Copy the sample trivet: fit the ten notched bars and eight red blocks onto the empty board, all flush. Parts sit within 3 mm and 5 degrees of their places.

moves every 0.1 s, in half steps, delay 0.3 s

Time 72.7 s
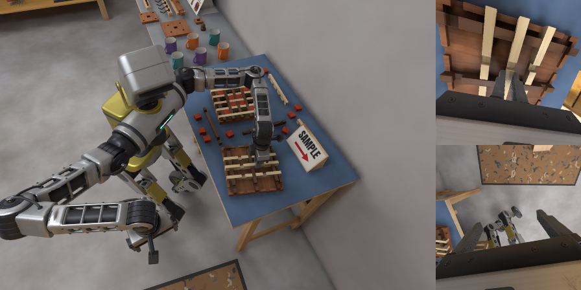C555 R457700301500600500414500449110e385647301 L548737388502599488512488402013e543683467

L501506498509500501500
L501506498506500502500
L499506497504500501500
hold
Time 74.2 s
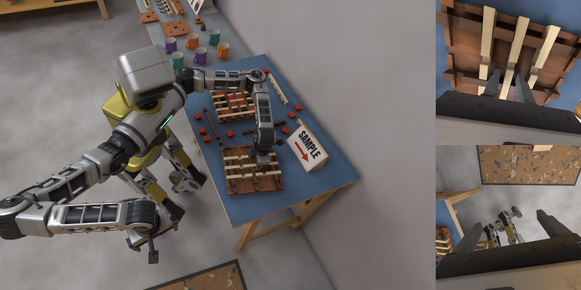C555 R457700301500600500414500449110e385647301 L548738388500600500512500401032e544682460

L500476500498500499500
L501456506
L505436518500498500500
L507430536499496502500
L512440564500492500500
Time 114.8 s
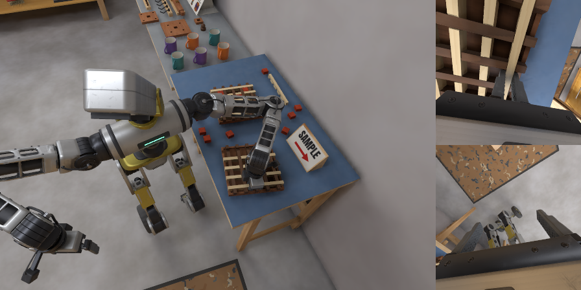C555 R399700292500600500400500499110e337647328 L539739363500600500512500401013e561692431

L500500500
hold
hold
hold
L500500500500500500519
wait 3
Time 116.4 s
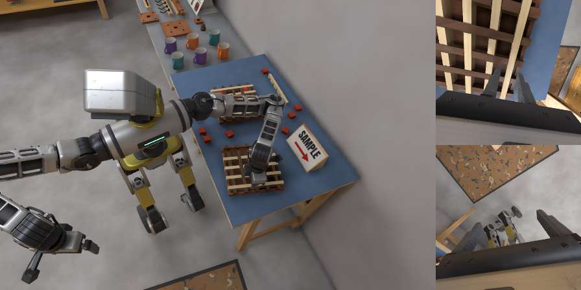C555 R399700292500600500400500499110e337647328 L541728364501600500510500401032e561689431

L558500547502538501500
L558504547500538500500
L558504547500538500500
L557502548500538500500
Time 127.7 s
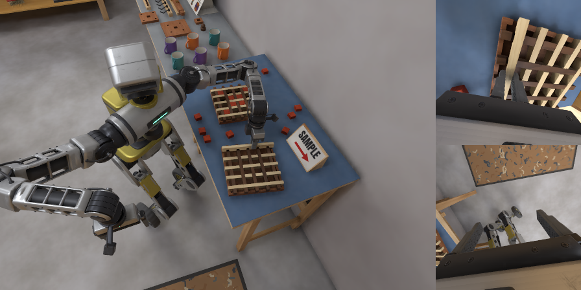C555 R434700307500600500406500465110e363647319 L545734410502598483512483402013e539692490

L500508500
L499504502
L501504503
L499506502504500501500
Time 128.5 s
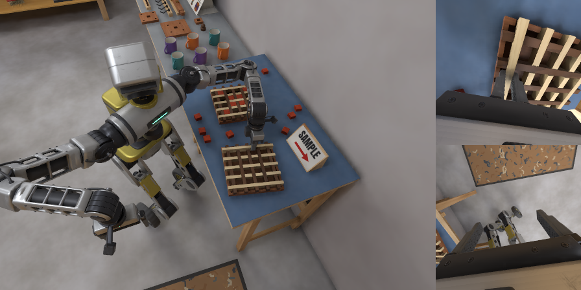C555 R434700307500600500406500465110e363647319 L545737410502599484512484402013e539693491

L499504504512500501500
L499506504512500501500
L501506503512500501500
L499506502511500502500
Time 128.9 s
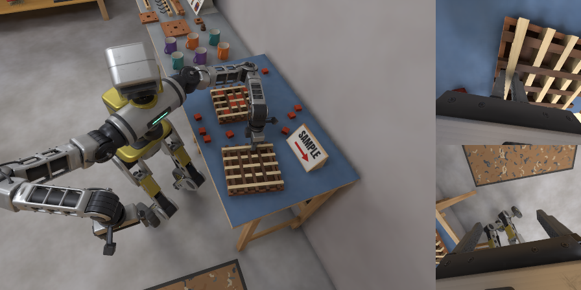C555 R434700307500600500406500465110e363647319 L545737411502599489512489401013e540694488

L500508500511500502500
L500508500509500501500
L500506500
hold
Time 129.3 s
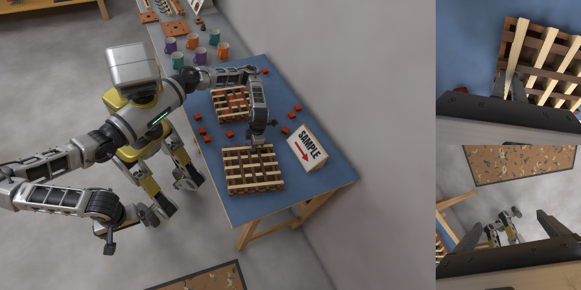C555 R434700307500600500406500465110e363647319 L545738411501600497512497401013e541695484

hold
L500500500
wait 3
L500500500500500500529
hold
hold
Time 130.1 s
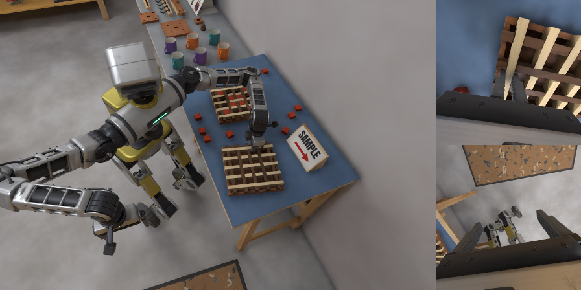C555 R434700307500600500406500465110e363647319 L545739411500600500512500401013e542695482

hold
L500494500
L500478500
L502456501500502500500
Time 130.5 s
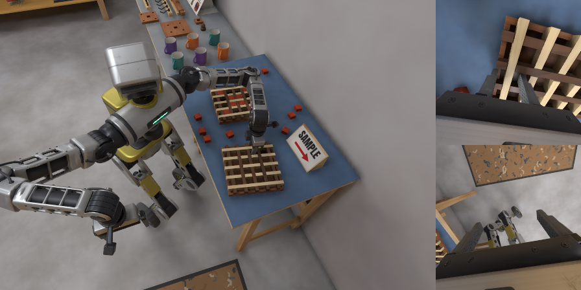C555 R434700307500600500406500465110e363647319 L545739411500600500512500401042e542695482

L505436506500504500500
L518430517500512500500e503464507
L536446536503524499500e496460527
L552472552503532499500
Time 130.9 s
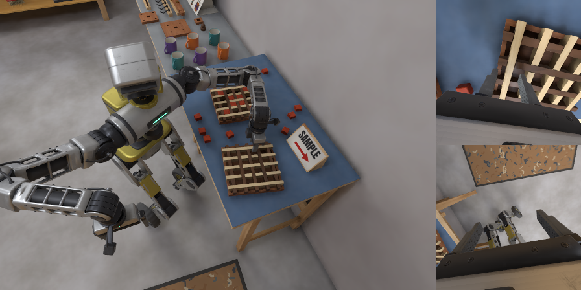C555 R434700307500600500406500465110e363647319 L546732411500600500511500401042e542694481

L557492558502536501500
L557500558502538501500
L557504558503538499500
L557506558504538498500
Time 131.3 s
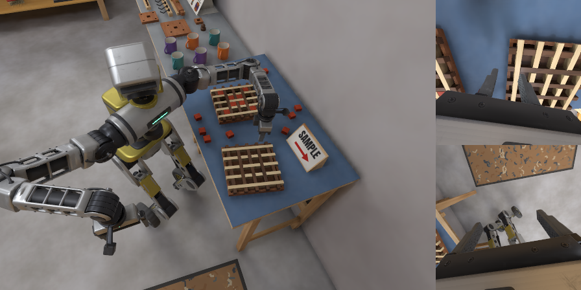C555 R434700307500600500406500465110e363647319 L554723419500600501493501400042e542687486

L557506558503536499500
L555506557501536498500
L557506558501538498500
L557504558504538498500
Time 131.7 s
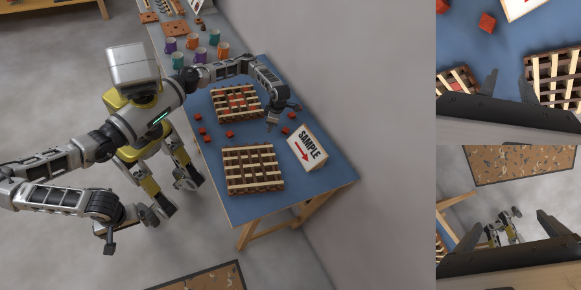C555 R434700307500600500406500465110e363647319 L566724432501600503466503406042e538686494

L557504558504538498500
L557506558501538498500
L557506558501538498500
L558504557502538497500
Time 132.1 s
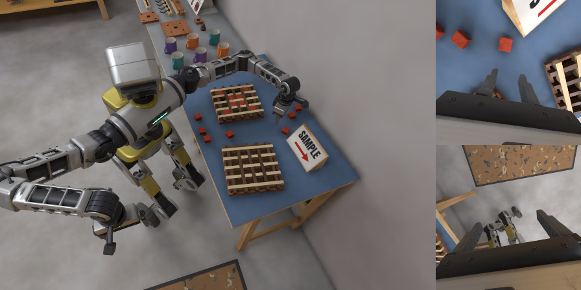C555 R434700307500600500406500465110e363647319 L578725444502600504442504419042e535685498

L556504556502538497500
L556504556501536498500
L557504558501536498500
L558504557502538497500
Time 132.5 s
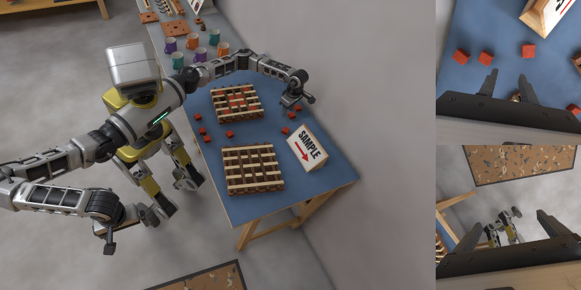C555 R434700307500600500406500465110e363647319 L590726456504600504422506438042e534685500

L555506554501538496500
L551508549499534497500
L546512543501530498500
L537518535502524497500
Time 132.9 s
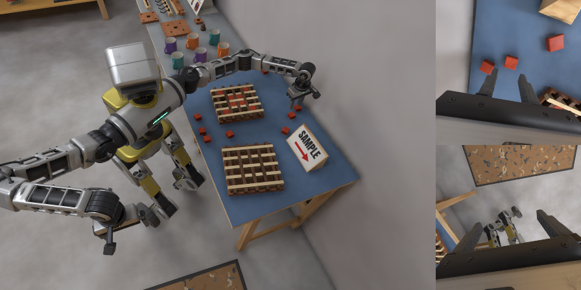C555 R434700307500600500406500465110e363647319 L603727469506600503408507461042e535685499

L525526524501516498500
L513524513501508498500
L507514505501504498500
L502504501
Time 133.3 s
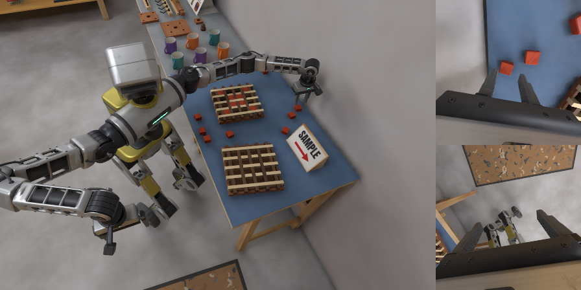C555 R434700307500600500406500465110e363647319 L611730477508600502402508480042e538685495

hold
hold
L500518500500500500503
L499536502
L499542502
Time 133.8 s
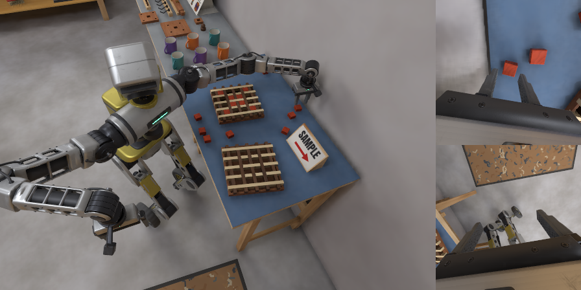C555 R434700307500600500406500465110e363647319 L612733478509600502402509483042e538686494

L500534500
L500518500500498500500
L500506500
hold
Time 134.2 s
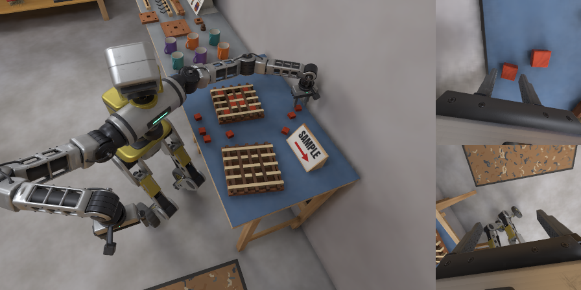C555 R434700307500600500406500465110e363647319 L612738479509600502402509483045e538688494

hold
L500500500500500500460
L500500500500500500460
L500500500500500500466
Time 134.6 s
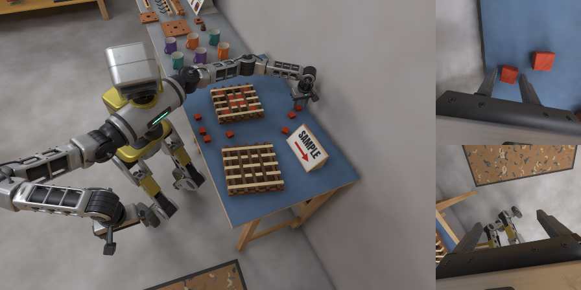C555 R434700307500600500406500465110e363647319 L612741479509600502402509482045e538688494

hold
L500496500
L500480500
L498458499
L498434496
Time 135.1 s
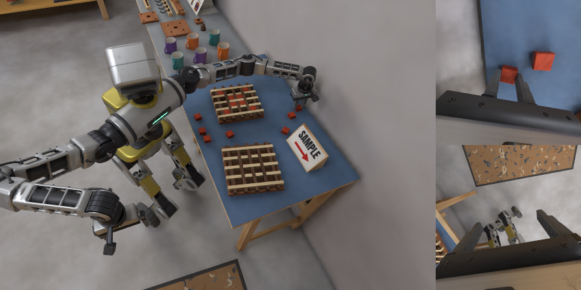C555 R434700307500600500406500465110e363647319 L612741479509600502402509482030e538688494

L495418489
L488410472
L480410455500502500500
L469426435e505478493
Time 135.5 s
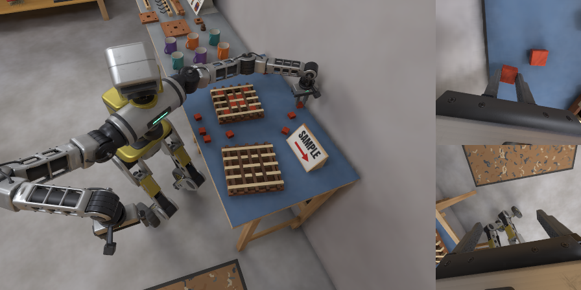C555 R434700307500600500406500465110e363647319 L612733478509600502402509482030e538686494

L462450418
L457476407499502502500
L455496403
L453508402
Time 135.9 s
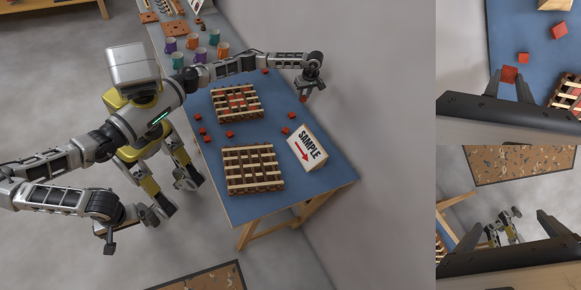C555 R434700307500600500406500465110e363647319 L608714469509600502402509483030e539681493

L454514401
L454516401499502502500
L453518402
L453516402500502500500
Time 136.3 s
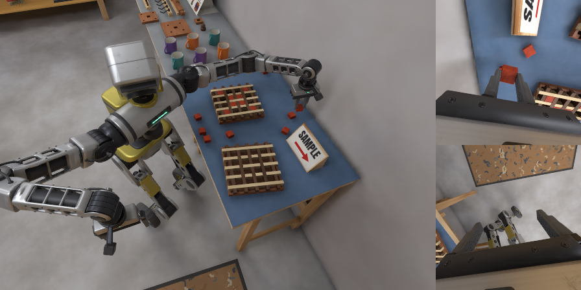C555 R434700307500600500406500465110e363646319 L598712449509600502402509483030e540682490

L453516402500502500500e517506451
L454516401500502500500e516506445
L454516401e513508441
L454516401e511498442
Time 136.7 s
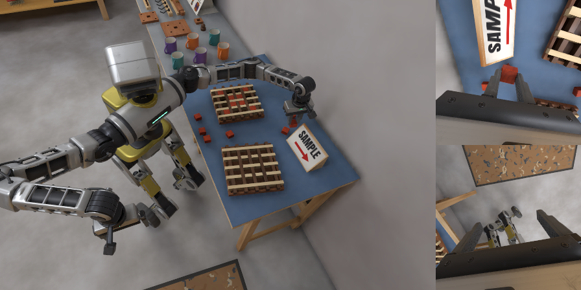C555 R434700307500600500406500465110e363646319 L588715428509600501402509485030e543684482

L455516403500502500500e510490436
L455516403
L455518403497502501500
L455520406497502501500
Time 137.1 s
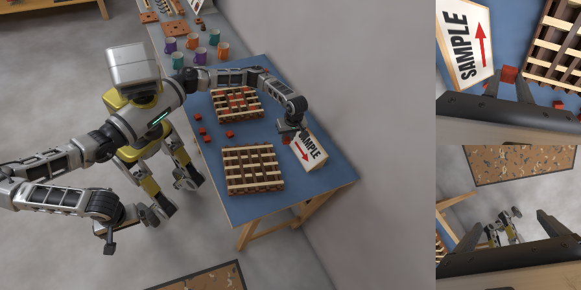C555 R434700307500600500406500465110e363647319 L578719407509600502401509485030e546685470

L459522411500502500500
L464524422
L470524438
L479524459
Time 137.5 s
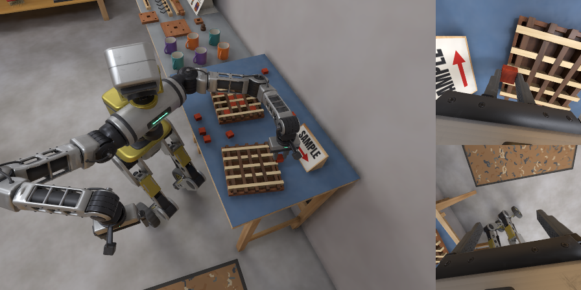C555 R434700307500600500406500465110e363647319 L569723387508600501401508487030e547685454

L490522476
L496516488
L498506496
L500500500500502500500
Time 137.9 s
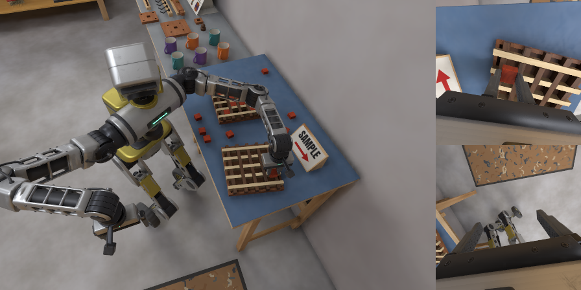C555 R434700307500600500406500465110e363647319 L562728373509600501401509487030e545687442

hold
hold
L499500502
L499504502
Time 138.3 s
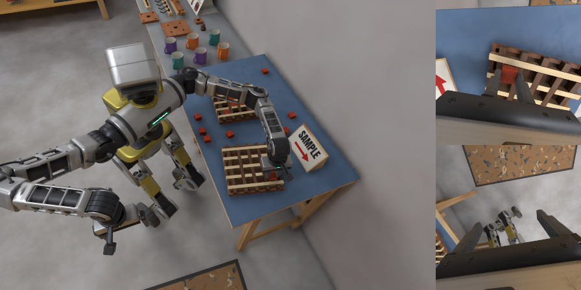C555 R434700307500600500406500465110e363647319 L562730372509600501401509488030e545688441

L499508502498500499500
L501510503
L501510503
L500512500
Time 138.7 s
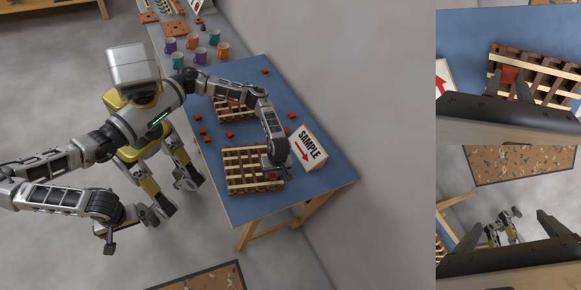C555 R434700307500600500406500465110e363647319 L562731372509600501401509488030e545688442

L501512498
L500512500
L500508500
L500506500
